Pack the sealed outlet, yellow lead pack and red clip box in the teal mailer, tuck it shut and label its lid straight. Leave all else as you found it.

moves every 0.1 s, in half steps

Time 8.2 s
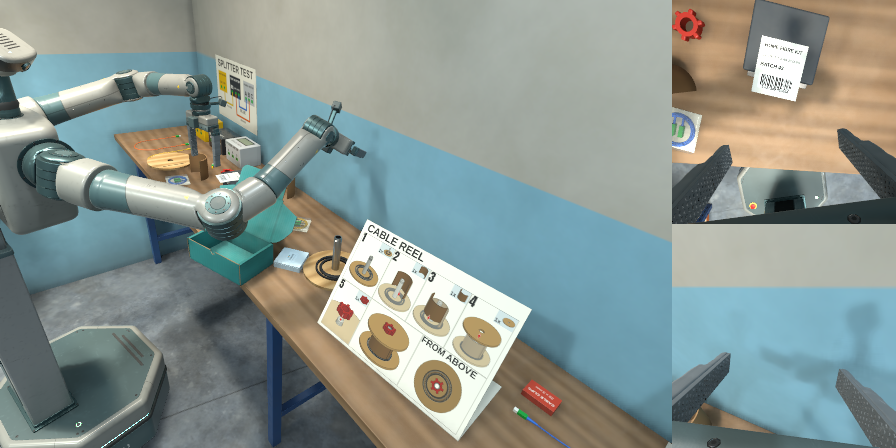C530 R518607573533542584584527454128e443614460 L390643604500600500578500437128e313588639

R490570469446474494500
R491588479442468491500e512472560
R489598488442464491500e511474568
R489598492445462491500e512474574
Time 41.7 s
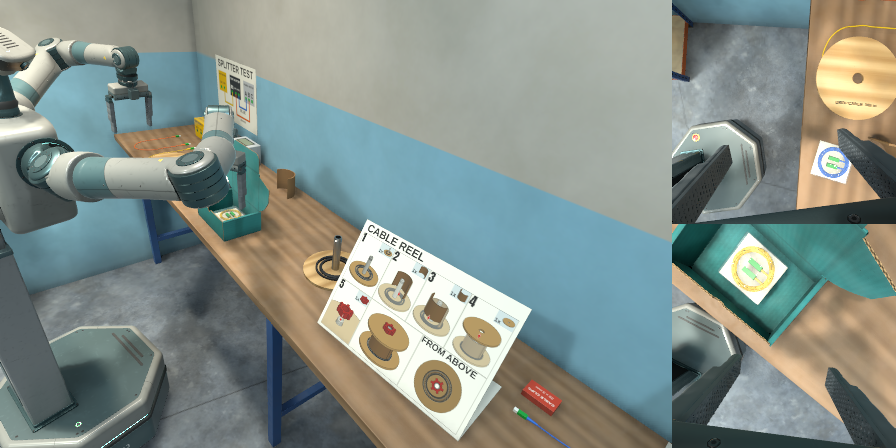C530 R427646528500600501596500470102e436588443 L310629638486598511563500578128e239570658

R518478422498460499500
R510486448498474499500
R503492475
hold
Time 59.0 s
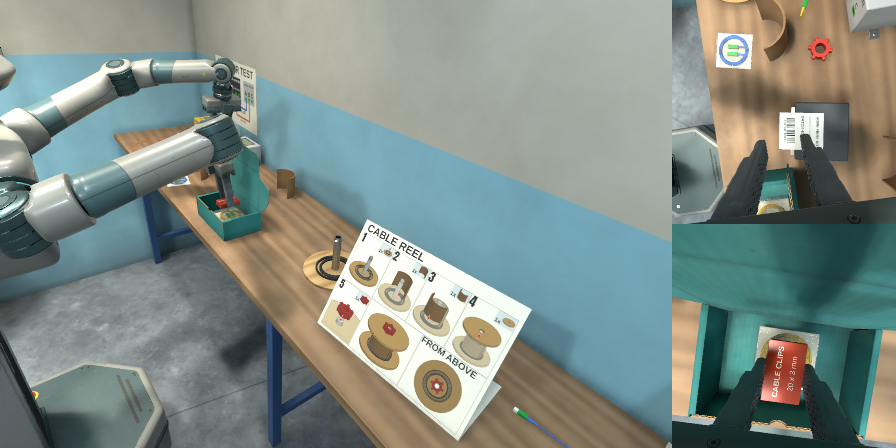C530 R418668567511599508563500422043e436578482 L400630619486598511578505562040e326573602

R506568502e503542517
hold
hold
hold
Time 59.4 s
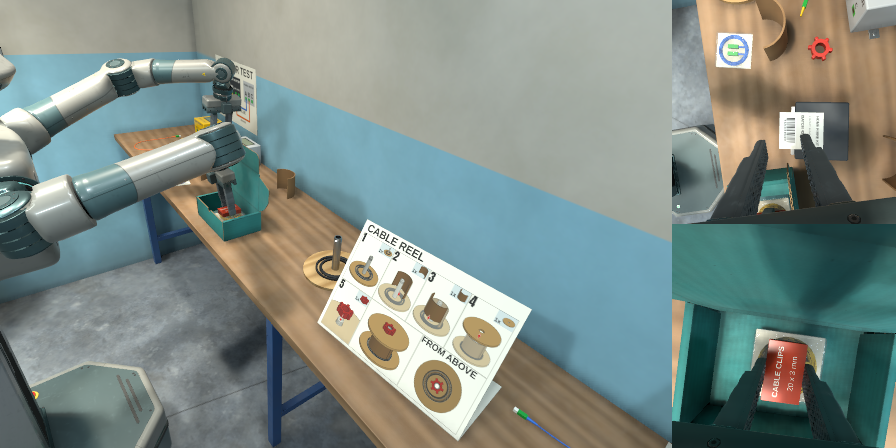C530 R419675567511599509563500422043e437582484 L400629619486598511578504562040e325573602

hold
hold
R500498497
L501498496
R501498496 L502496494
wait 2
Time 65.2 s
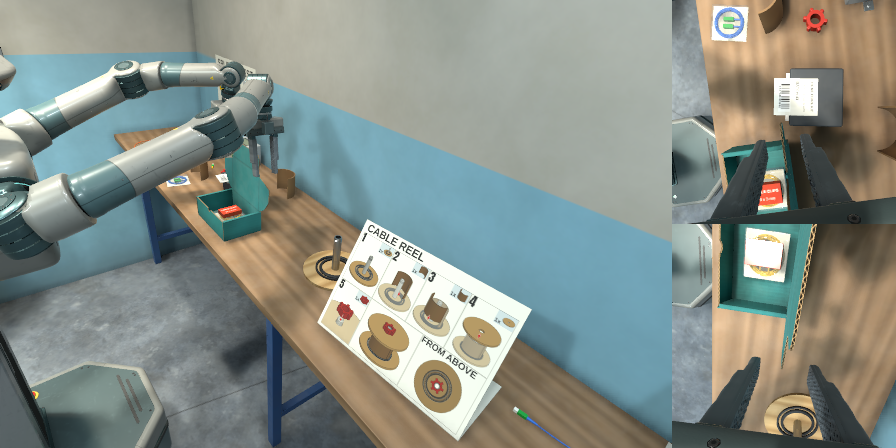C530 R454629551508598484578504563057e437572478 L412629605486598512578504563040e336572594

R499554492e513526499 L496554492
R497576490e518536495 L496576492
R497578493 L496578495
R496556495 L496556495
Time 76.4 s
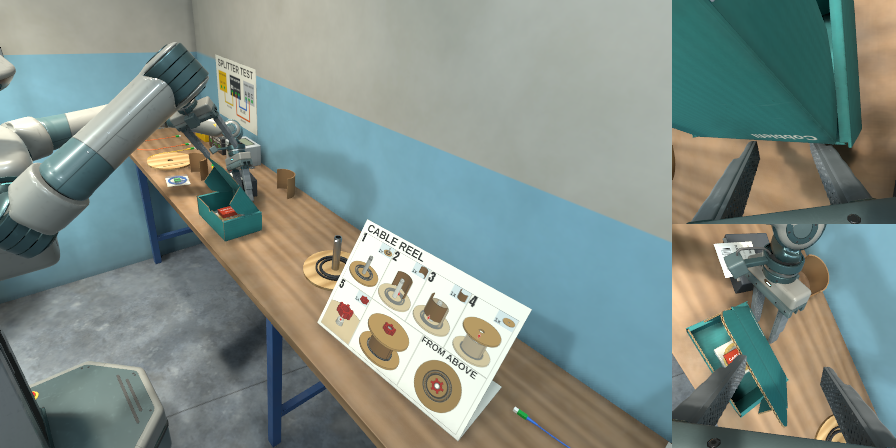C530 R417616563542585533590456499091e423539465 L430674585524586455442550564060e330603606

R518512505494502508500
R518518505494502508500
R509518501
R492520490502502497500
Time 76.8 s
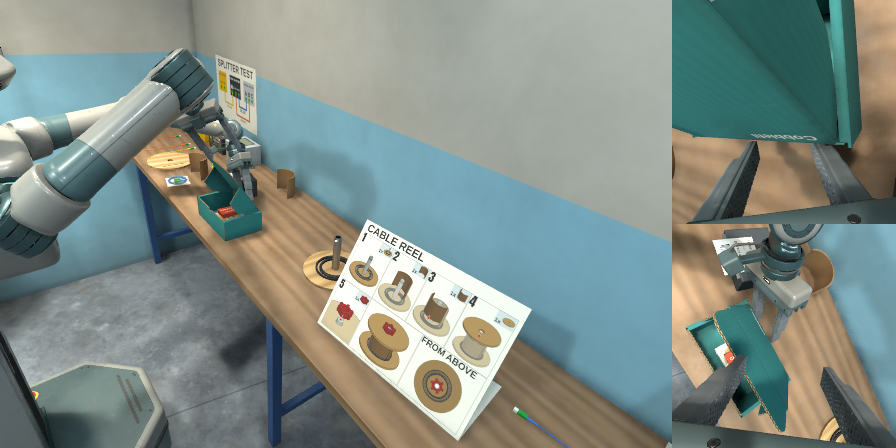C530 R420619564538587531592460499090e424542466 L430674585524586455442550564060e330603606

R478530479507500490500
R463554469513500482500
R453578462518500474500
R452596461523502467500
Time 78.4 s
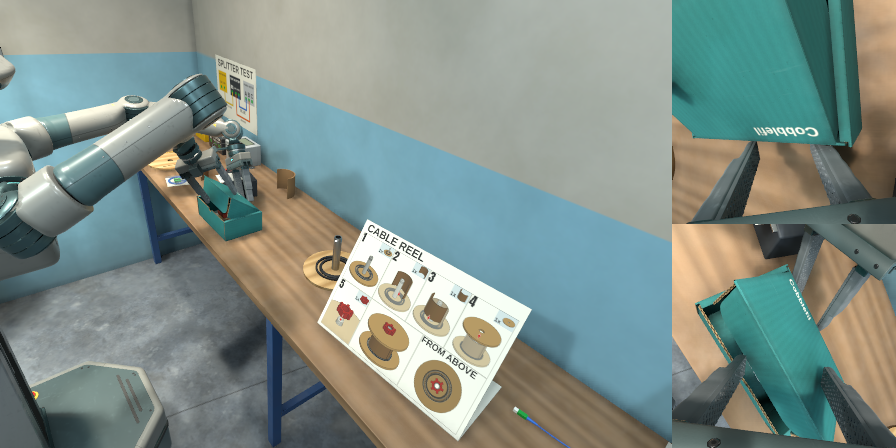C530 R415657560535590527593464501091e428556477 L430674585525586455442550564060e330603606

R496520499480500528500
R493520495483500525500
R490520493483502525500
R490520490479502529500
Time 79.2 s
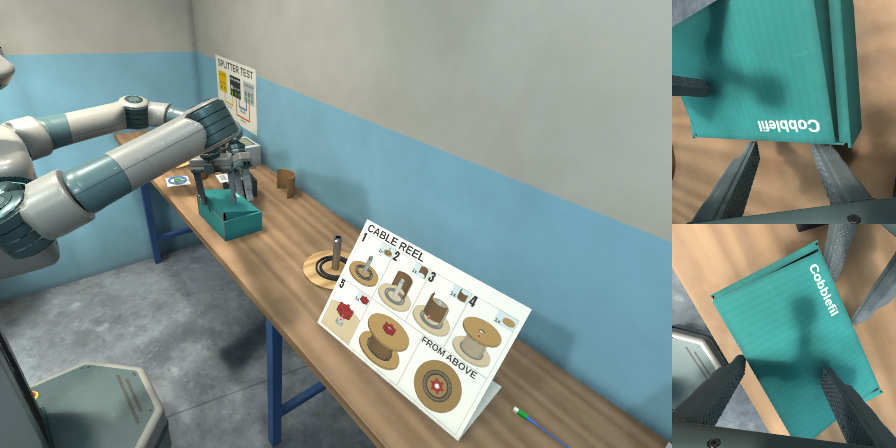C530 R413664559507600504600493506091e434568480 L430674585525586455442550564060e330603606

R495530497489502519500
R498522496495502514500
R498514496
hold
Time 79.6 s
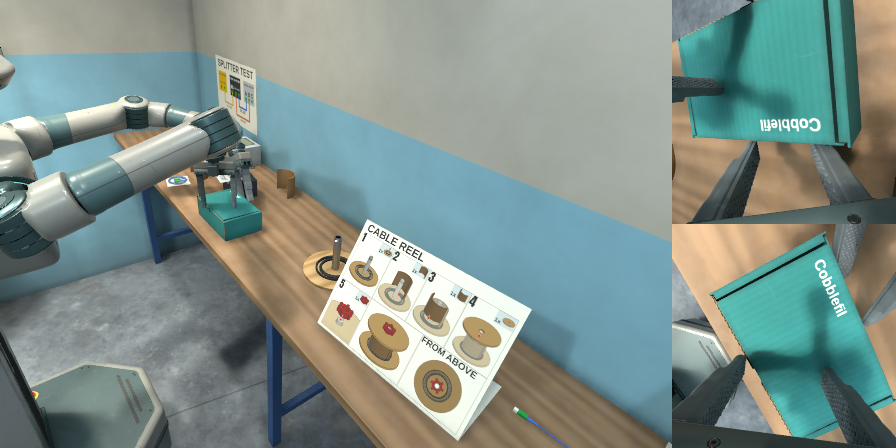C530 R413666559502600500600498507092e435573481 L430674585525586455442550564060e330603606

hold
hold
hold
R498502496499502502500
hold
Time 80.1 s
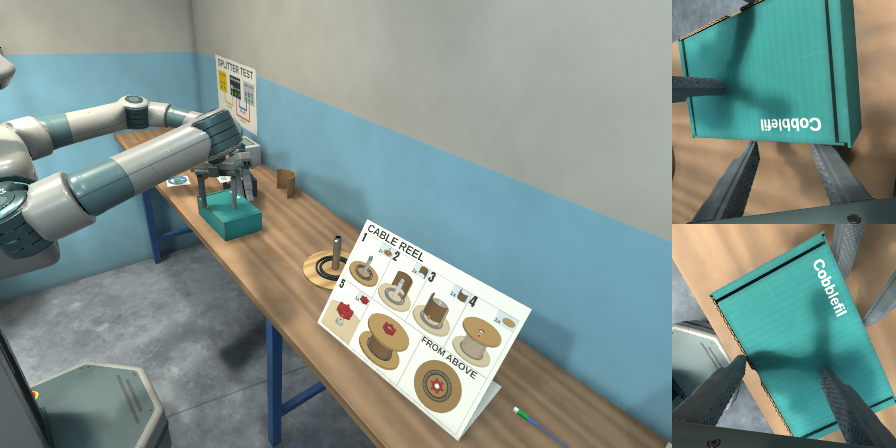C530 R413667559501600500600499506090e436574481 L430674585525586455442550564060e330603606

R500496497499500502460e498500503 L500490497500500500495
R505466493500498503460e499486492 L509454501
R510436492504496505460e504476476 L514414505503502500500
R517428493511488508460 L506400509508508499500
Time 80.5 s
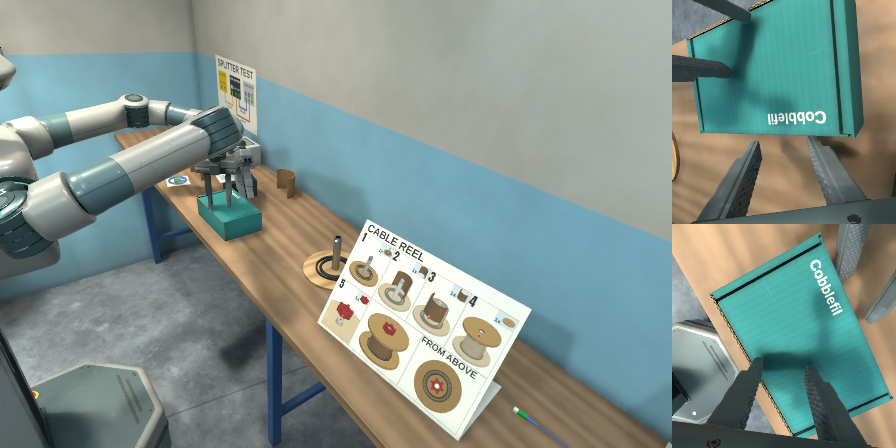C530 R413663559499600500600501507043e436571479 L431669586524586455442550564055e330600605

R521444491520478514460 L489408509515514496500
R524464490525470517488 L476438510523522494500
R529478491528468520500 L469460513530528492500e484448501
R530482492528468520500 L465476515536532491500
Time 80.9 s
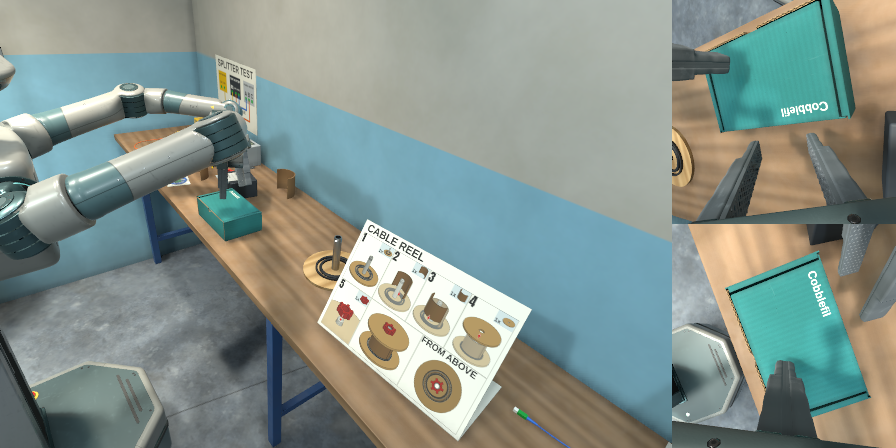C530 R417656558490599511598507520000e442573468 L429657587523590462450544575055e329591605

R532486489528468520500 L462480515539532490500
R532484489529468518500 L458484515539532490500
R534484487529468518500 L457484516539534490500
R534484487528468520500 L455486519536534491500
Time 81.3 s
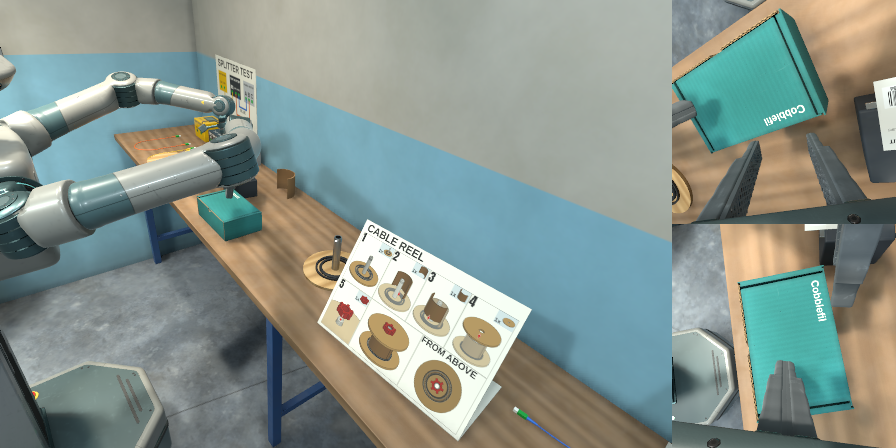C530 R423654556477595523591513539000e450581457 L423655590522595478467529590055e323583607

R532484489529466521500 L456488521536534491500
R534484487529466521500e526564452 L453492526536532491500
R532484486529466521500 L450494526539532490500
R532484486528468520500 L449496528539532490500
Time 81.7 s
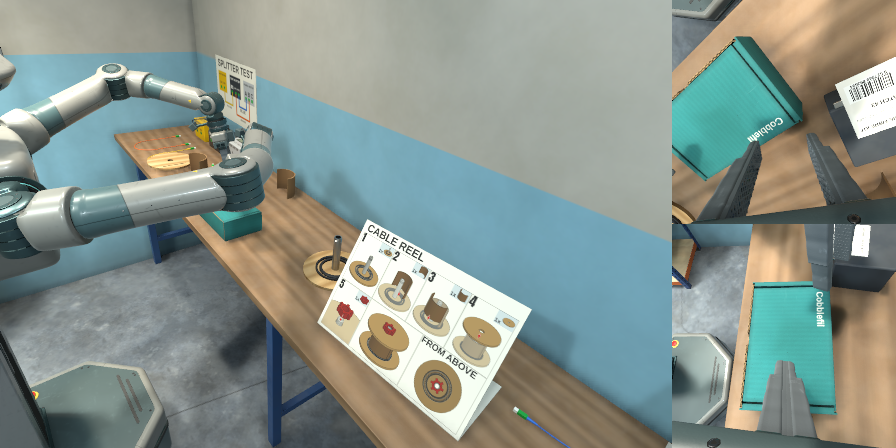C530 R428651555461587531580515557000e455591448 L416654594524597493486511598055e315578609

R529484486526470518500 L453496526539534490500
R521488491521478512500 L460498526536534491500
R512492494 L467498523536534491500
L471500521536532491500
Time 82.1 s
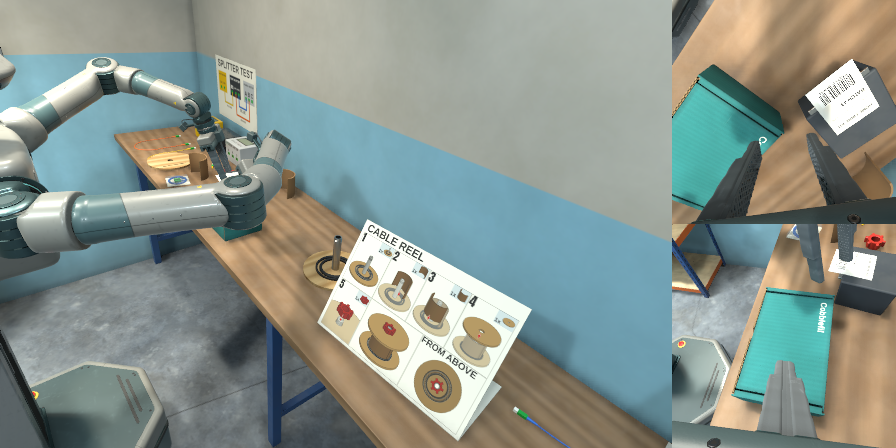C530 R432650553450579535571514569000e457598444 L409654598530595508504490599055e307574611

R500496497502498501500 L472500519537532489500
L472500519537532489500
L472500519539534490500
L473498520539534490500
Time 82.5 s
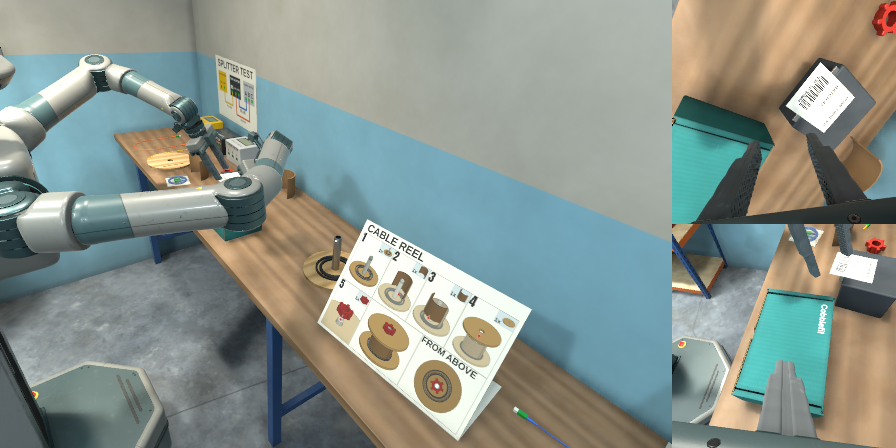C530 R432649553449579535570514570000e457599444 L405654601538590521520469593055e301573612

L472500519537534492500e463498508
L471500521536532491500e459502510
L472500519536532491500
L471500521537532489500
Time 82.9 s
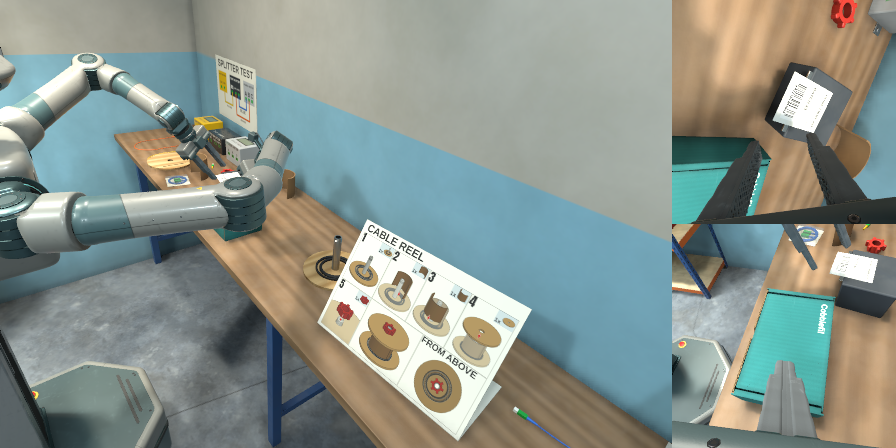C530 R432649553449579535570514570000e457599444 L401654605547583532534450580055e294573613

L469502520537532489500
L469502520537532489500
L469502520537534489500
L470502518539534490500
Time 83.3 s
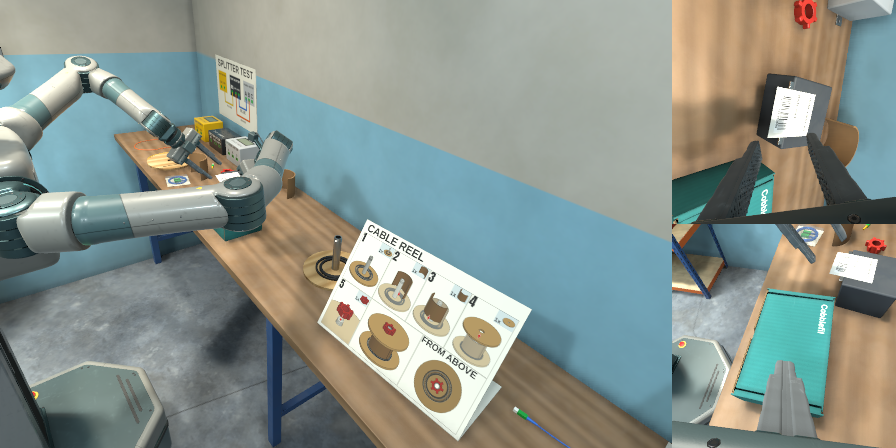C530 R432649553449579535570514570000e457599444 L396655609557572538544433560055e285577616

L469502520539534490500e432558521
L467504519537532489500e427572520
L469502517534530490500e420584520
L476500513525522493500
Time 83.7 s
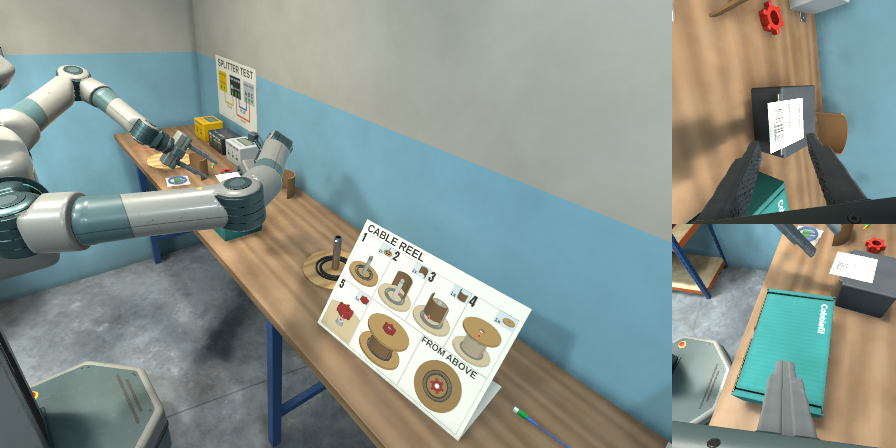C530 R432649553449579535570514570000e457599444 L392655612568561540549421537055e273586619

L485498507515512496500
hold
L500498497503502500500
hold
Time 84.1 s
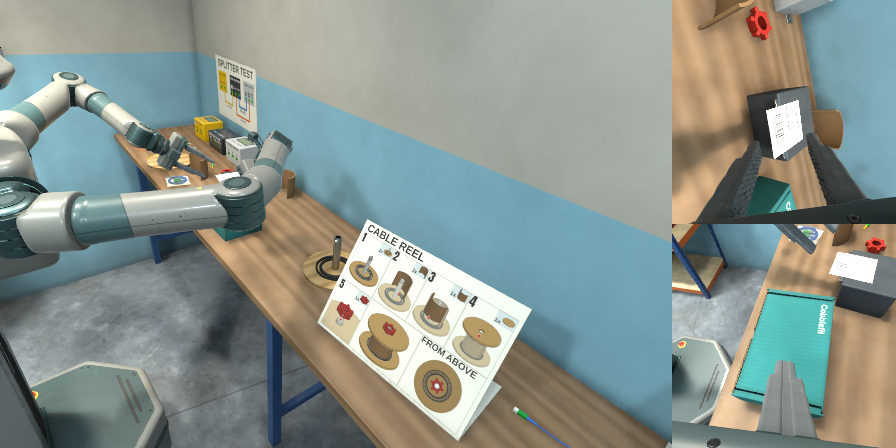C530 R432649553449579535570514570000e457599444 L390655613571557541550418529055e268591620

hold
L524518512
L547538523
L561548531
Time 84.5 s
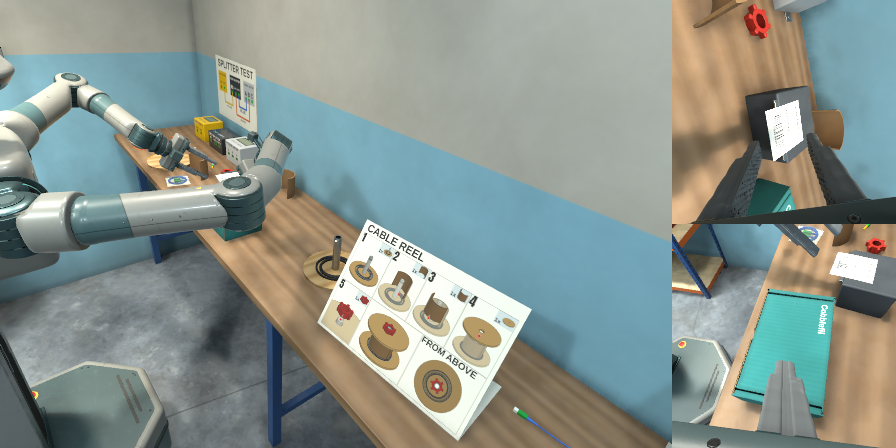C530 R432649553449579535570514570000e457599444 L393658614571557540550418528055e271592620

L557544530
L538528519
L519514508
hold
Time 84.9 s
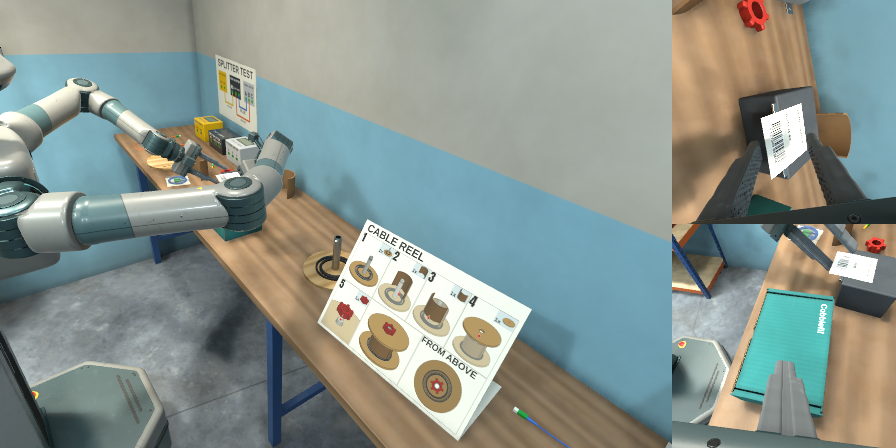C530 R432649553449579535570514570000e457599444 L400664618571558540550418528055e278595621

hold
hold
hold
hold
L498498499501500498460
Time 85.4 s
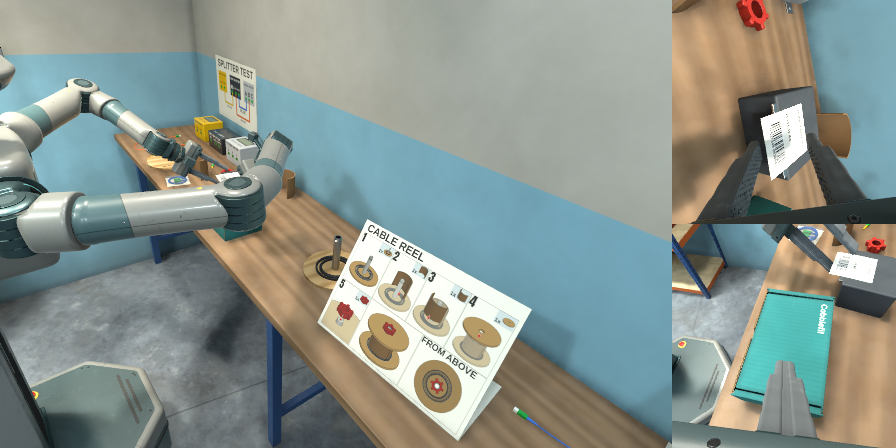C530 R432649553449579535570514570000e457599444 L400664618571557540550418528055e278596621

L498498499501500498460
L498496499500500500461
hold
L504496501500500500500e508492499
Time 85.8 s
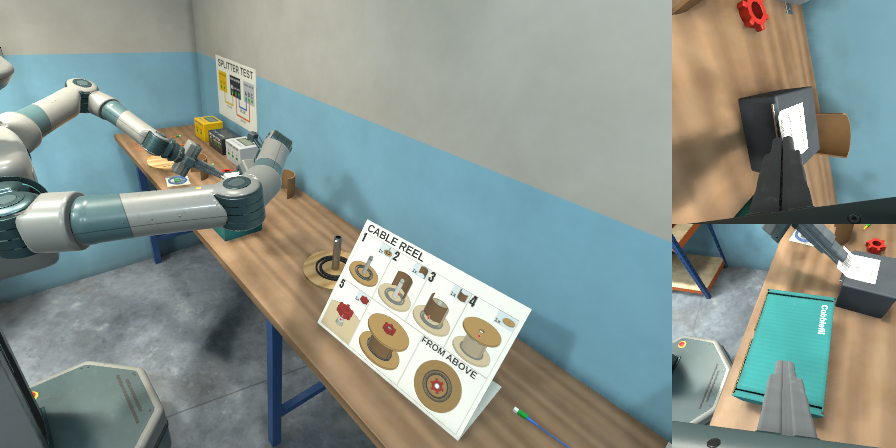C530 R432649553449579535570514570000e457599444 L400664619571557540550418528000e278596621

L500474497e505480496
L498446496e499466494
L500412490e497444490
L503394478
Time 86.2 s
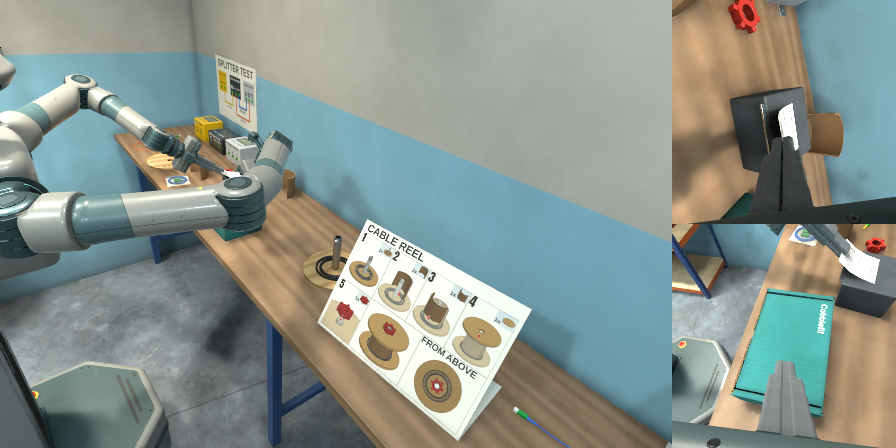C530 R432649553449579535570514570000e457599444 L401658618571557540550418528000e277591620

L514402449497496505500
L524424417493492510500e573422476
L534448389492490514500
L539466378491490516500
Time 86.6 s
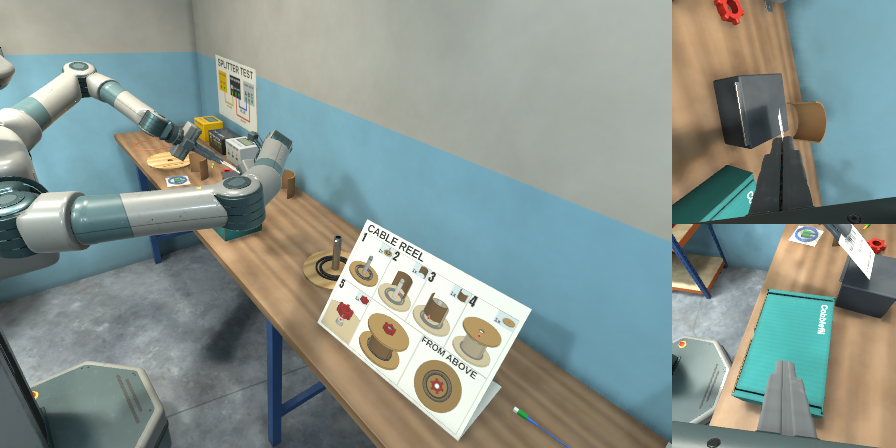C530 R432649553449579535570514570000e457599444 L404644608568561541551421532000e285579617

L542482371491490516500e635442453
L542492371491488516500e638446446
L543500369490488518500e644458437
L543506369489488516500e641466431
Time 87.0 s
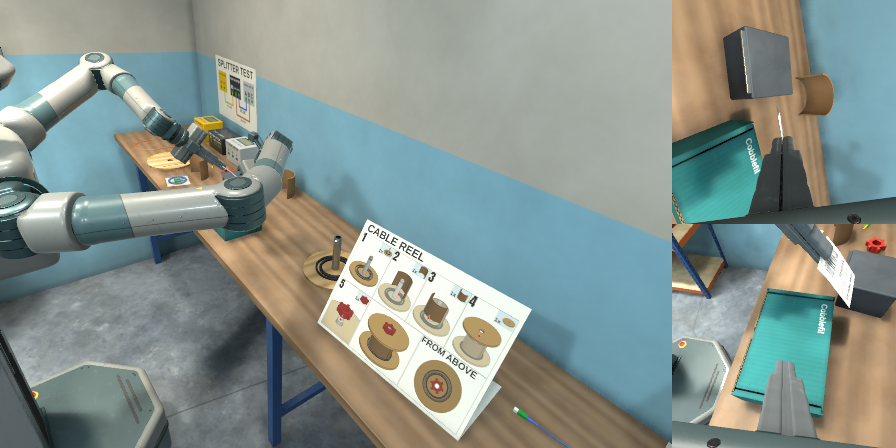C530 R432649553449579535570514570000e457599444 L411642588560569541556427540000e306570609

L543510369489488516500e638474426
L541512375490488515500e626480425
L530510409492492511500
hold
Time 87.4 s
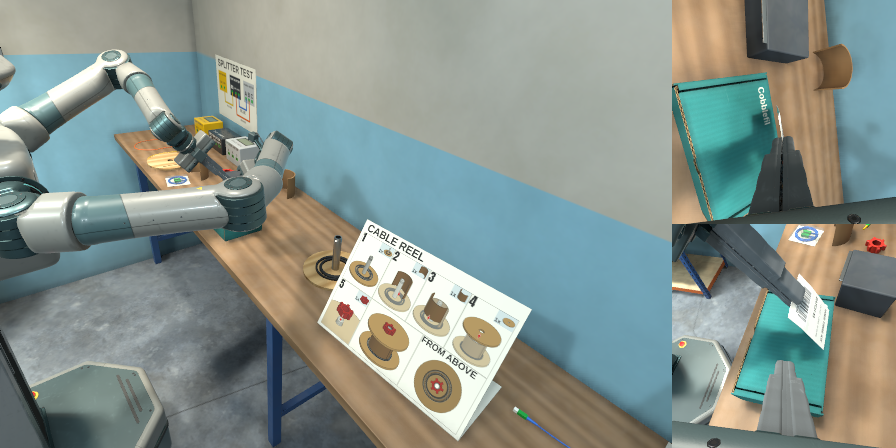C530 R433649553449578535570514570000e457599444 L418644569551576541559435547000e326566598

hold
hold
L496498499
hold
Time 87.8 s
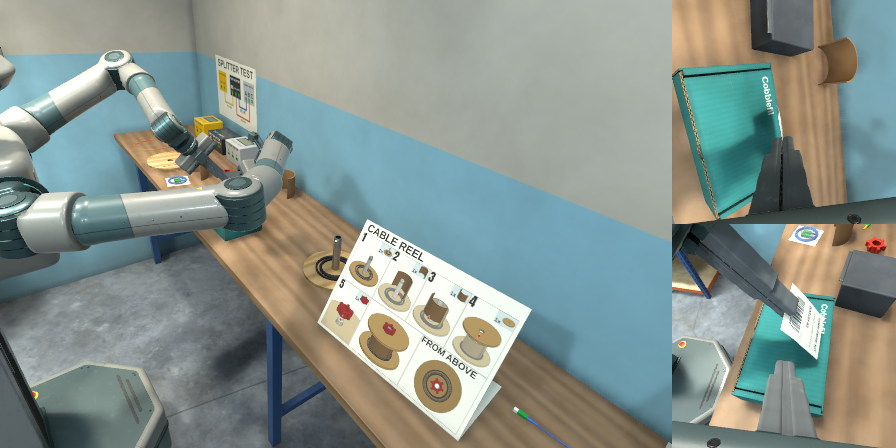C530 R432649553449579535570514570000e457599444 L419645567550577540560436548000e329566596

R495504504 L498502499
R482528529 L498516499
R468552553 L497534498
R468552553e488522555 L489546492
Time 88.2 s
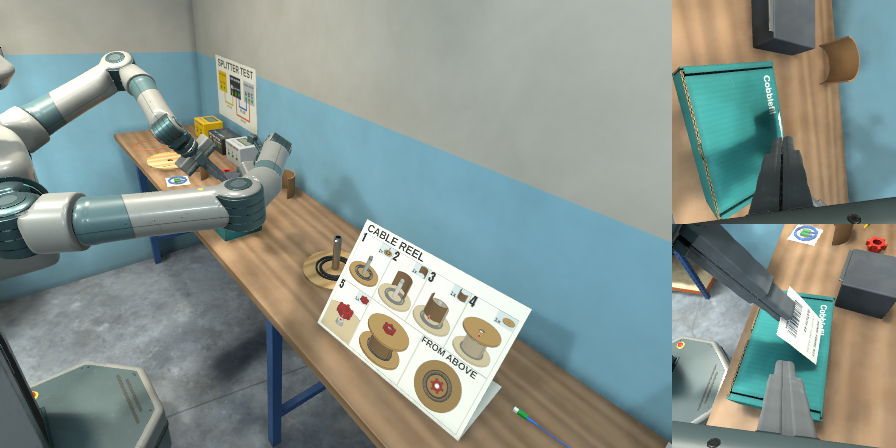C530 R431653556449578535570514570000e456601448 L419647566550577540560436548000e329567597

Re492516536 L480552486499500502500
L473554479497500505500
R491502506 L471556475494500508500
R477512523 L478558479493500510500
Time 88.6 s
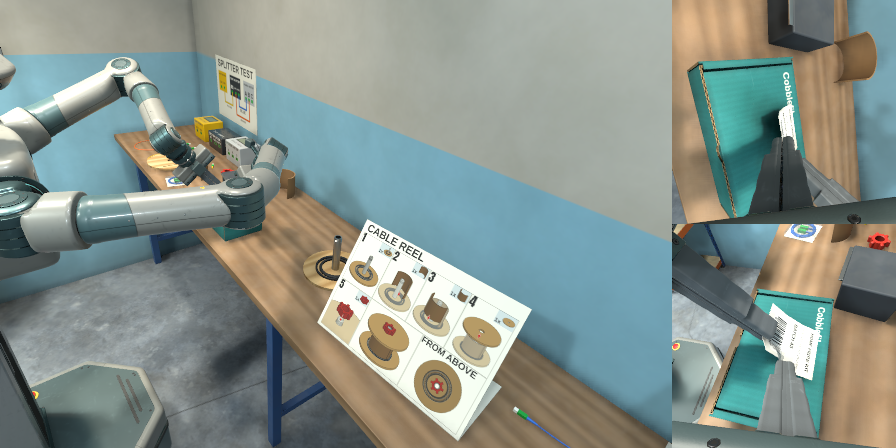C530 R428657560449579535570514570000e455603452 L416655564549578539561438549000e332572597

R466528542 L483558486493500510500e514536505
R466536542 L490542493e510526502
R477536530 L492524497497500505500e503512502
R486530512
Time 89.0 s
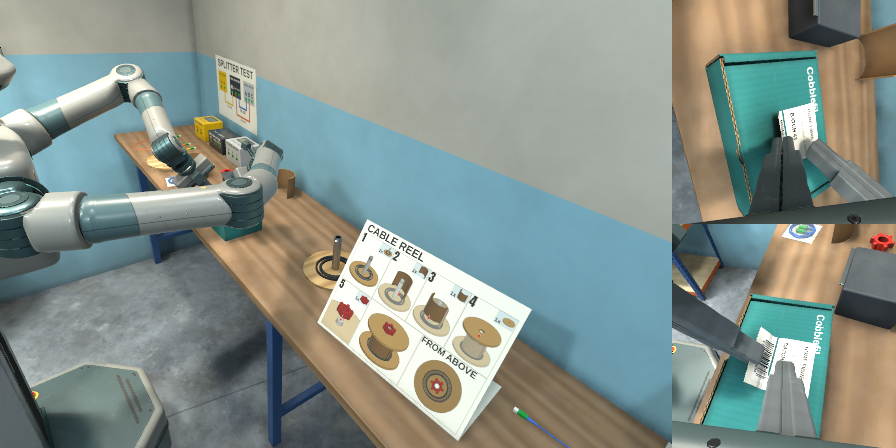C530 R424662566449579535570514570000e454605457 L414663562545581537563442551000e333576598

R494526501 L495504497499500502500
R498518499
hold
hold
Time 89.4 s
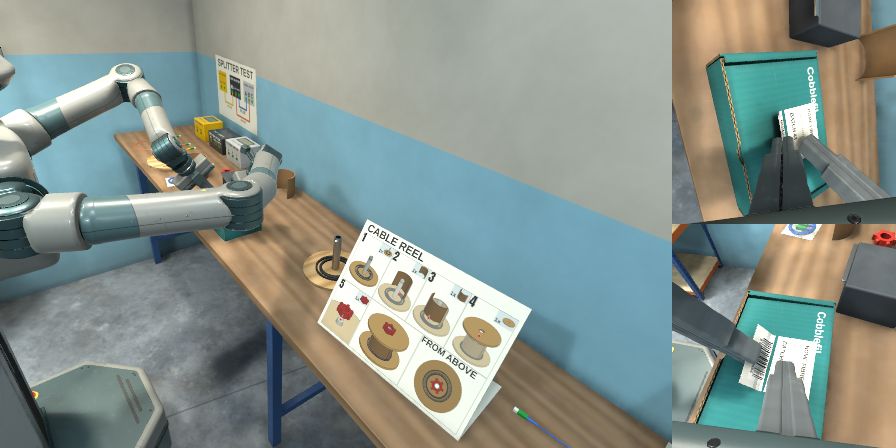C530 R423665567449578535570514570000e454607458 L414663562545581537563441551000e333576598

hold
R497506500 L497502498499500502514
hold
hold
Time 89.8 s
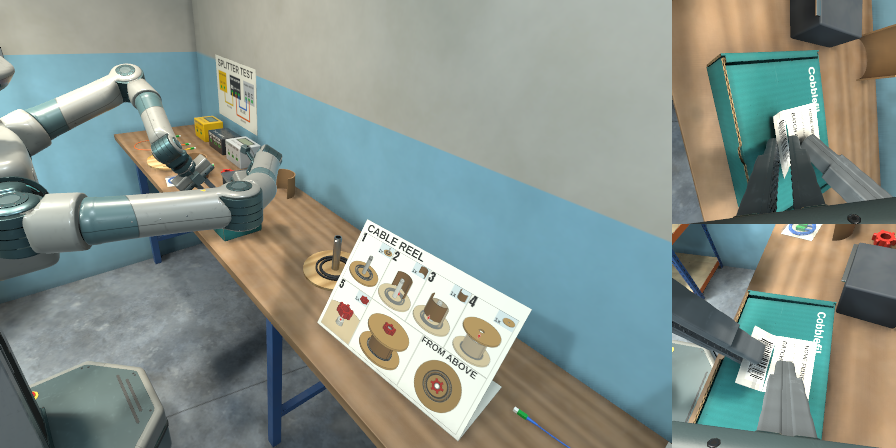C530 R423665567449578535570514570000e454608458 L414664562545581537563442551014e334576598

hold
L495490497
L489480492
L482464487498500503500
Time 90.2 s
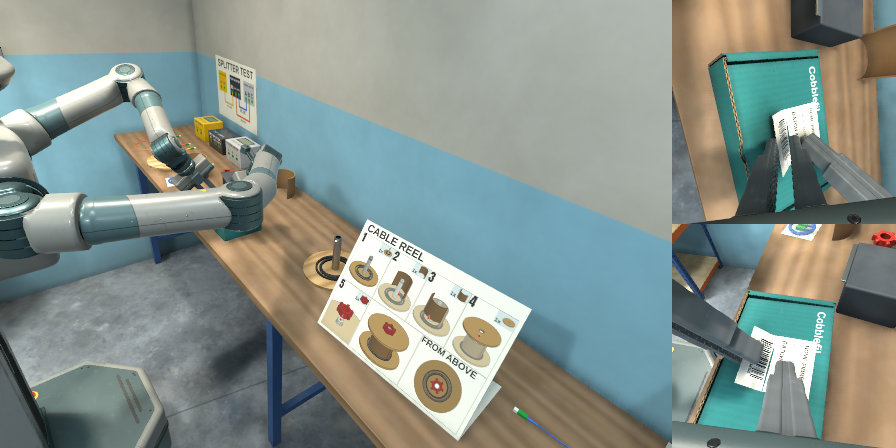C530 R423665567449578535570514570000e454608458 L414662562545582537563442551014e333575598

L475450483494500508500
L475450483491500509500
L484464489
hold
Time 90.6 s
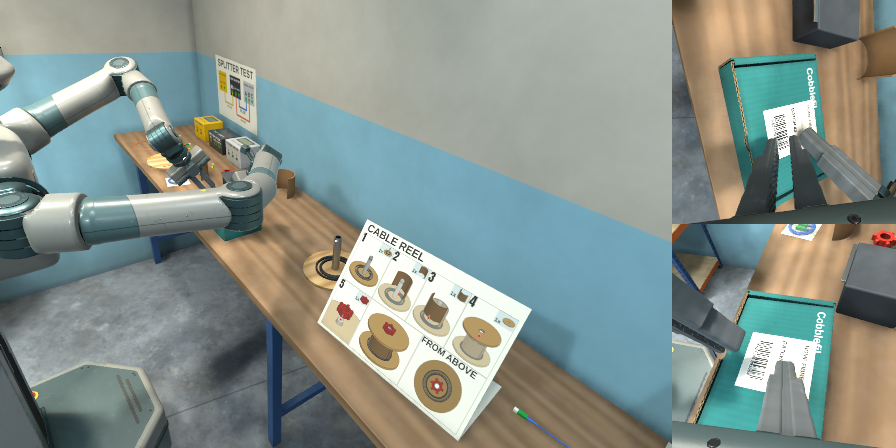C530 R423665567449578535570514570000e454608458 L410656559542584534565446553014e330571597

hold
L497496500
hold
hold
hold
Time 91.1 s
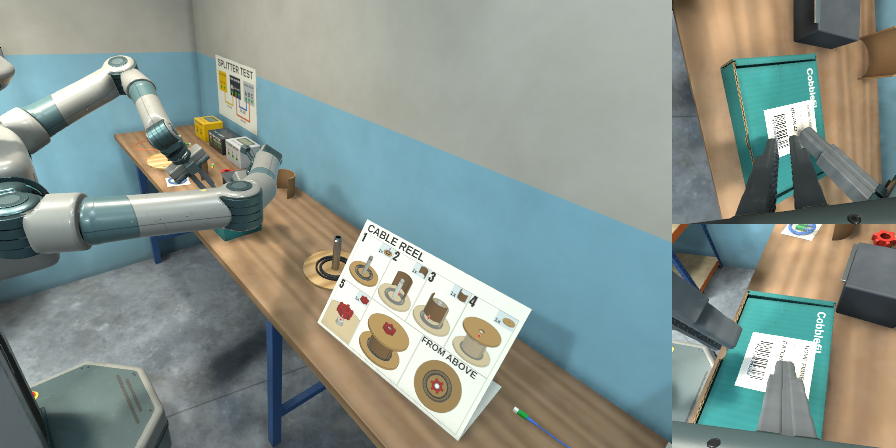C530 R423665567449578535570514570000e454608458 L410655559541585533566447553014e330570598

hold
hold
L499500502
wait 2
L506514519498500503500
L515528538495500507500
L521540554494500508500e491532520
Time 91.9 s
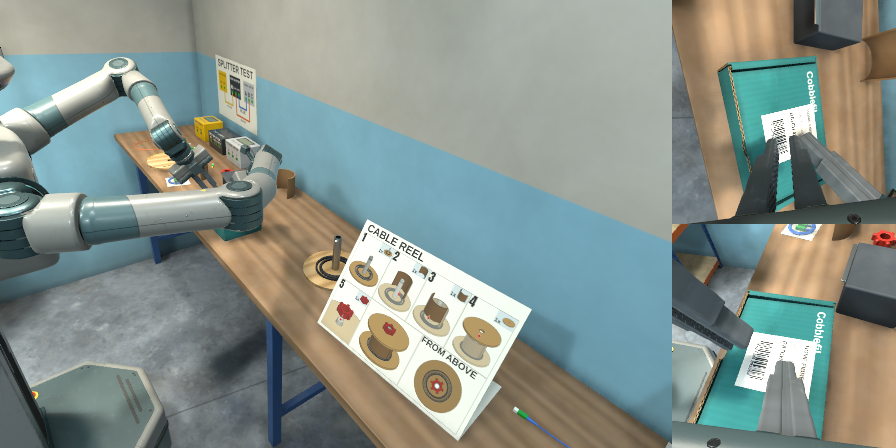C530 R423665567449578536570514570000e454608458 L411657562540586532567449554014e329572599

L523544555494500508500
L515544542495502507500
L508538523
L501526508
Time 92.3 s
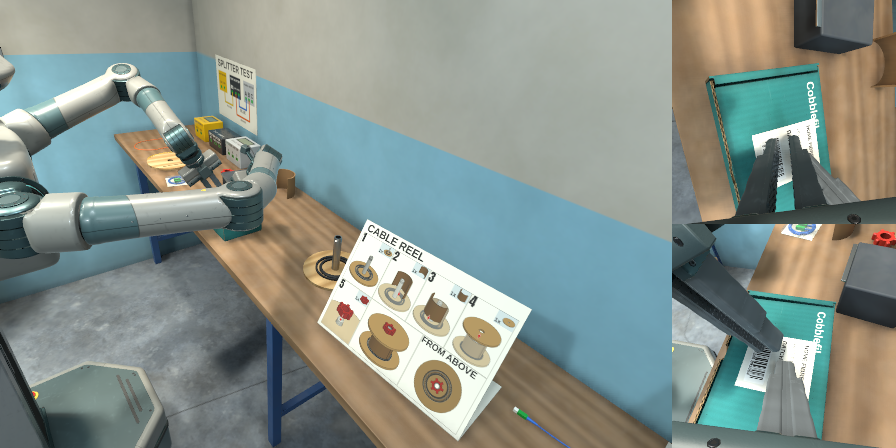C530 R423665567449578535570514570000e454607458 L414664569537588530569453555014e329576601

R498500499 L499508502
R498468499e498478506 L499466502e500504500
R497436500e497460505 L497434500e487464494
R497430500 L498432499e486458492
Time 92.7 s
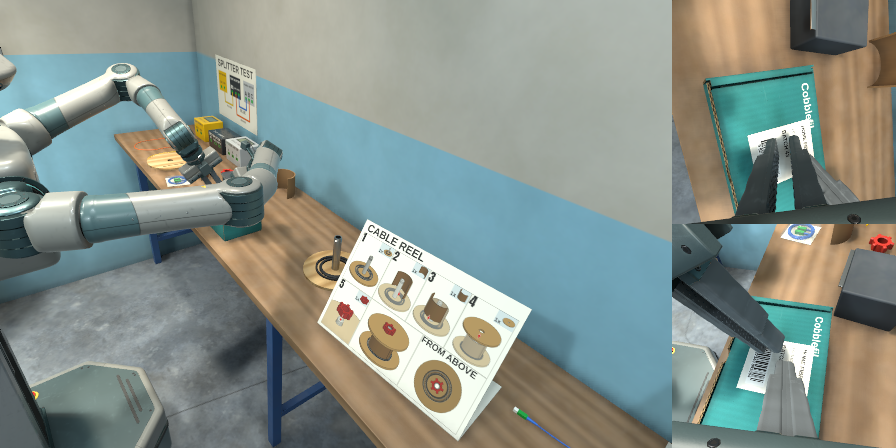C530 R423660567449578535570514570000e454605458 L414660569537588530569453555014e328576602

hold
L497480498
hold
L500498500
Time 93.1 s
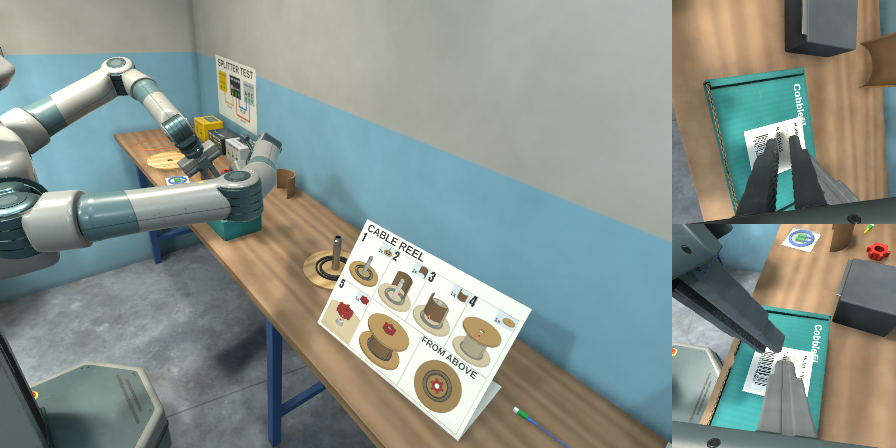C530 R423656567449579535570514570000e453601458 L414656569537588530569453555014e326572601

hold
R497496498
hold
L497498498
R498496499 L498498496
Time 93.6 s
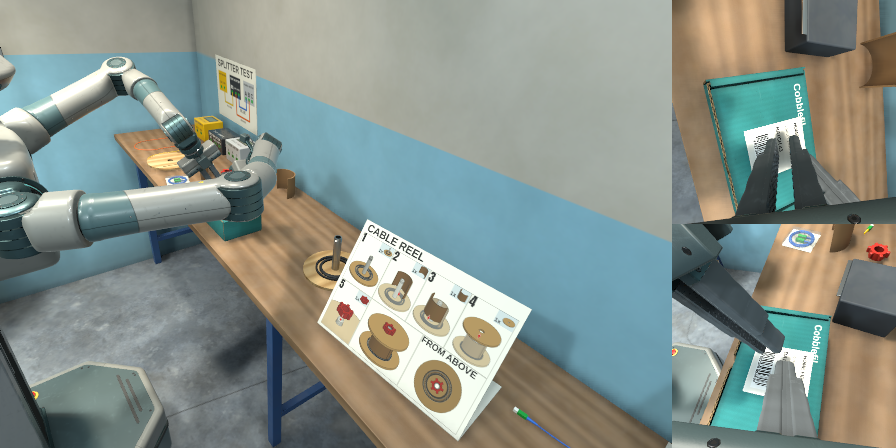C530 R423656567449579535570514570000e453601458 L414656569537588530569453555014e326572600

hold
hold
R503462475500500500540 L476462510500500500540
R510426451500500500540 L455426522500500500540
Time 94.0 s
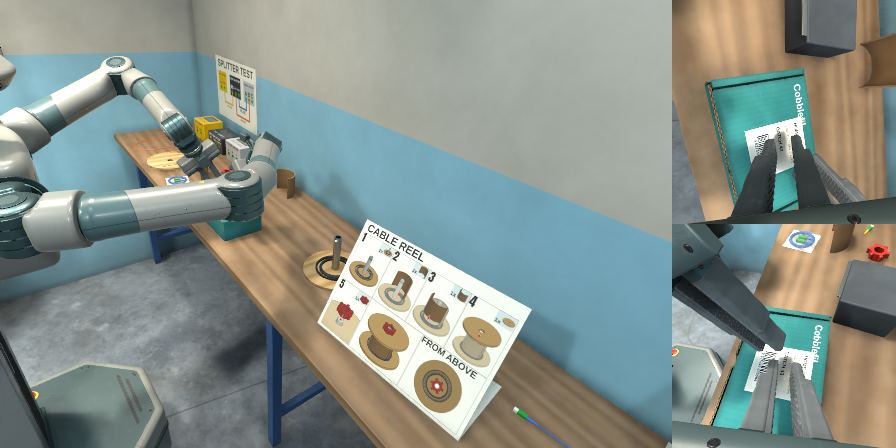C530 R424653565449578535570514570030e454601457 L413654569537588530569453555035e326571601

R515396430500500500540e512450438 L435396533500498500540
R515386423500500500520e510444434 L427386534500498500510
R516384421 L426384536500500500500
R517390427 L431390535e406452512
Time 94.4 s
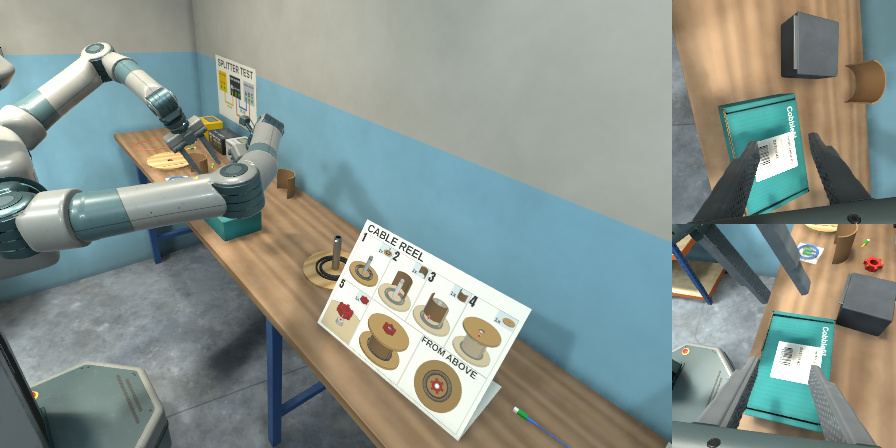C530 R427636553449578536570514570061e456592446 L402636575537588530569453555060e311562604

R513420446 L450420526
R505454469
hold
hold
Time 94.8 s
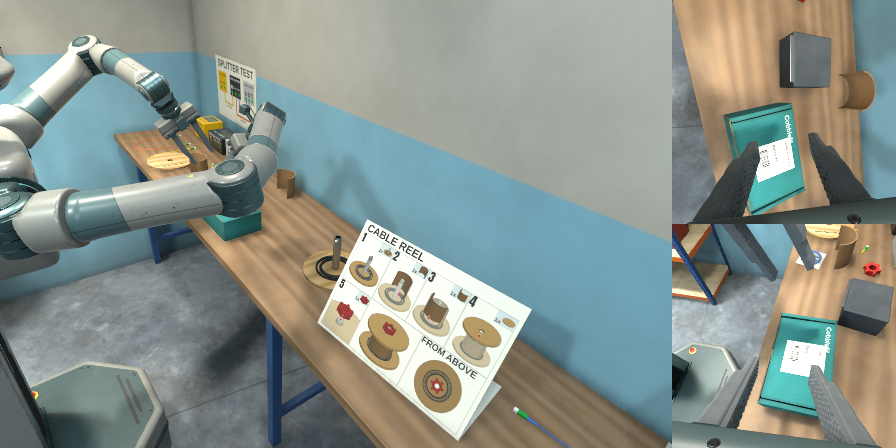C530 R428628548449578535570514570061e456588440 L397628577537588529569453555060e302558605

hold
hold
hold
hold
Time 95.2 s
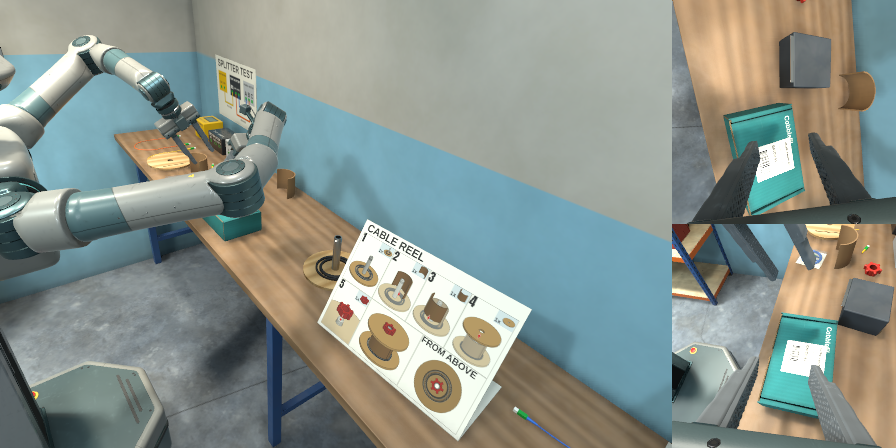C530 R428628548449578535570514570061e456588440 L397628577537588530569453555060e302558604

L498498499
hold
hold
hold
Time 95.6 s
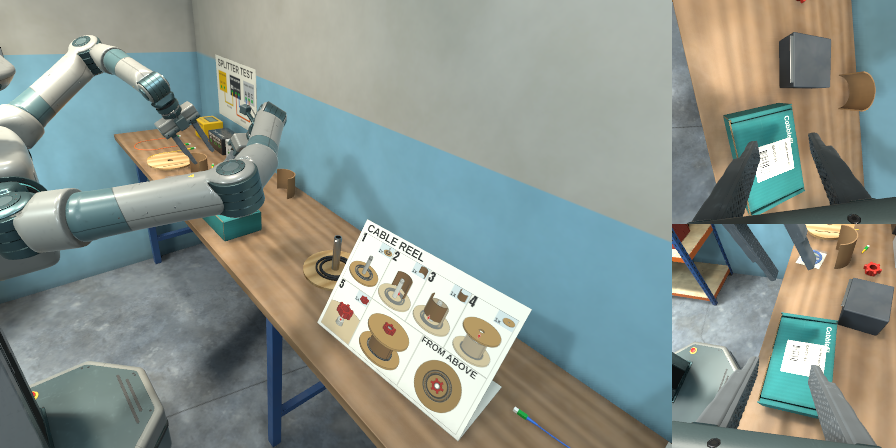C530 R428628548449578535570514570061e456588440 L397628577537588530569453555060e302558604

hold
hold
hold
hold
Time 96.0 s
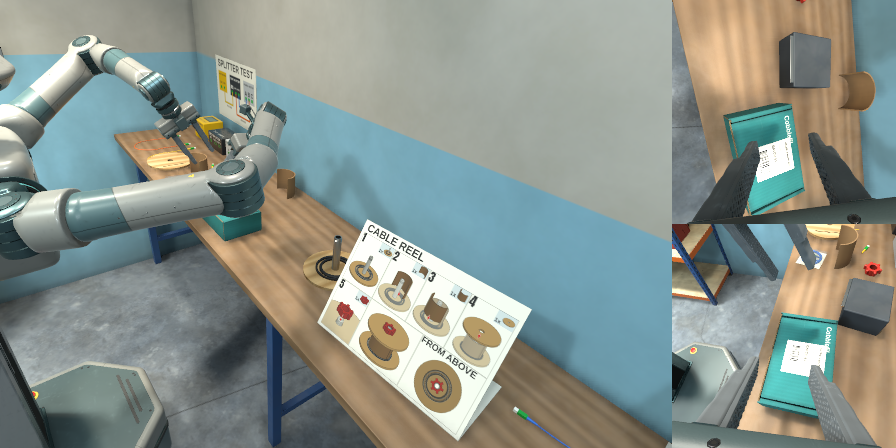C530 R428628548449578535570514570061e456588440 L397628577537588530569453555060e302558604

done
